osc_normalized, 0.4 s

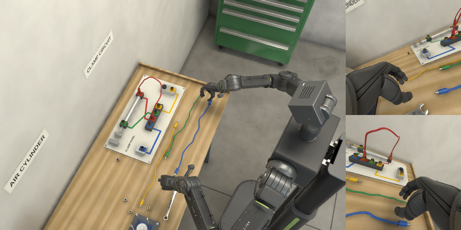R 548 -173 99, 11 27 -96, 98 -21 6, 26, tips 12 20 104, 20 59 105, 6 58 105, -8 34 56, -18 33 50. L 469 317 113, 12 -27 -96, -93 -36 -1, 26, tips 13 -20 104, 20 -59 105, 6 -58 105, -8 -34 55, -18 -32 50. Base. Camera 148 778 1600, 28 -44 -85, -85 -52 -1

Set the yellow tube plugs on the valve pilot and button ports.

[0.297, 0.417, -0.103, -0.319, 0.036, 0.267, 0.36, 0.000, 0.000, 0.000, 0.000, 0.000, 0.000, 0.000, 0.000, 0.000, 0.000, 0.000, 0.000, 0.000, 0.000, 0.000, 0.188, 0.335, -0.117, 0.291, 0.110, -0.065, 0.36, 0.000, 0.000, 0.000, 0.000, 0.000, 0.000, 0.000, 0.000, 0.000, 0.000, 0.000, 0.000, 0.000, 0.000, 0.000, 0.000, 0.000, 0.000]
